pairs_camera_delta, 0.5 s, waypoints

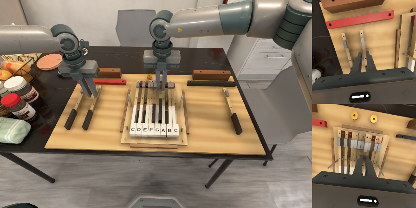R 21 -75 656, 0 63 78, 100 2 -2, 11. L -287 -45 675, 0 62 79, 100 2 -2, 16. Base. Head 2 51. Camera 564, 0 -62 -78

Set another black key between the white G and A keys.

R: position x=+0 y=+0 z=+0 rotation rx=+0.2 ry=+0.3 rz=+0.0 grip=-11 | L: position x=+2 y=+2 z=+3 rotation rx=-0.6 ry=+0.0 rz=+0.0 grip=+7 | base forward=+0 left=+0 turn_left=+0.0
